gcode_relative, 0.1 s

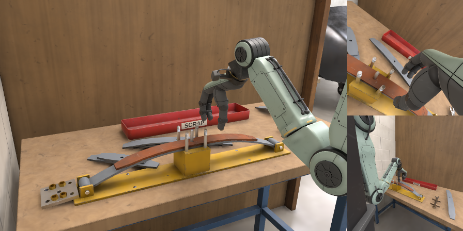R 496 -160 160, 3 2 -100, 85 -52 1, 64, tips 19 14 149, 31 98 150, 8 97 150, -13 49 80. Base. Camera 85 653 516, 53 -77 -35, -82 -57 0

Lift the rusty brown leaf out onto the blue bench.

G91 G1 X0.0 Y0.0 Z-2.6 A0.0 B0.0 C0.0 S63.2
M100 (index) 0.0 -1.4 0.0
